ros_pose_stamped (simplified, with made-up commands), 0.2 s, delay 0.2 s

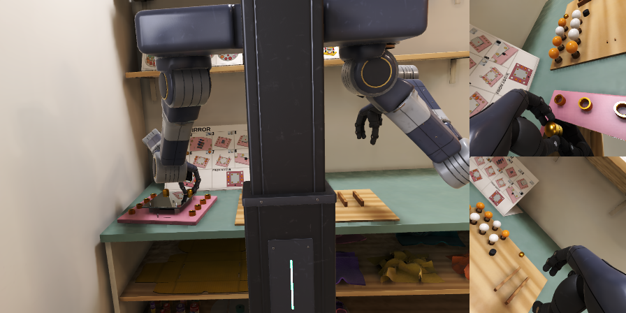R 417 -310 254, 14 4 -99, 96 26 14, 50, tips 15 14 124, 24 79 126, 6 79 125, -10 41 66, -22 39 60. L 574 318 58, 0 0 -100, -58 82 0, 23, tips 16 -28 124, 24 -65 125, 6 -66 125, -9 -40 58, -22 -41 53. Base. Camera -778 53 460, 98 6 -20, 5 -100 -6
right_pose: {position: {x: 0.4169, y: -0.3101, z: 0.2542}, orientation: {x: 0.607, y: 0.791, z: 0.057, w: 0.043}}
right_gripper: {position: 0.0501}
right_thumb: {thumb_x: 0.0151, thumb_y: 0.0142, thumb_z: 0.1243}
right_index: {index_x: 0.0235, index_y: 0.0792, index_z: 0.1256}
right_middle: {middle_x: 0.0063, middle_y: 0.0794, middle_z: 0.1251}
right_ring: {ring_x: -0.0098, ring_y: 0.0406, ring_z: 0.0662}
right_little: {little_x: -0.0216, little_y: 0.0392, little_z: 0.0598}
left_pose: {position: {x: 0.5745, y: 0.3180, z: 0.0578}, orientation: {x: 0.303, y: -0.953, z: 0.000, w: 0.002}}
left_gripper: {position: 0.0228}
left_thumb: {thumb_x: 0.0163, thumb_y: -0.0277, thumb_z: 0.1240}
left_index: {index_x: 0.0240, index_y: -0.0652, index_z: 0.1245}
left_middle: {middle_x: 0.0058, middle_y: -0.0659, middle_z: 0.1247}
left_ring: {ring_x: -0.0093, ring_y: -0.0400, ring_z: 0.0585}
left_little: {little_x: -0.0217, little_y: -0.0410, little_z: 0.0528}
base: {forward: 0.0000, left: 0.0000, turn_left: 0.000}

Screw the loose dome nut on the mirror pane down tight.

right_pose: {position: {x: 0.4169, y: -0.3108, z: 0.2541}, orientation: {x: 0.607, y: 0.791, z: 0.058, w: 0.043}}
right_gripper: {position: 0.0499}
right_thumb: {thumb_x: 0.0150, thumb_y: 0.0138, thumb_z: 0.1243}
right_index: {index_x: 0.0240, index_y: 0.0796, index_z: 0.1256}
right_ring: {ring_x: -0.0099, ring_y: 0.0409, ring_z: 0.0663}
right_little: {little_x: -0.0215, little_y: 0.0393, little_z: 0.0598}
left_pose: {position: {x: 0.5740, y: 0.3170, z: 0.0593}, orientation: {x: 0.681, y: -0.732, z: 0.000, w: 0.003}}
left_gripper: {position: 0.0245}
left_thumb: {thumb_x: 0.0154, thumb_y: -0.0267, thumb_z: 0.1240}
left_index: {index_x: 0.0240, index_y: -0.0663, index_z: 0.1255}
left_middle: {middle_x: 0.0058, middle_y: -0.0661, middle_z: 0.1247}
left_ring: {ring_x: -0.0093, ring_y: -0.0400, ring_z: 0.0615}
left_little: {little_x: -0.0207, little_y: -0.0380, little_z: 0.0560}
base: {forward: -0.0001, left: 0.0000, turn_left: 0.000}
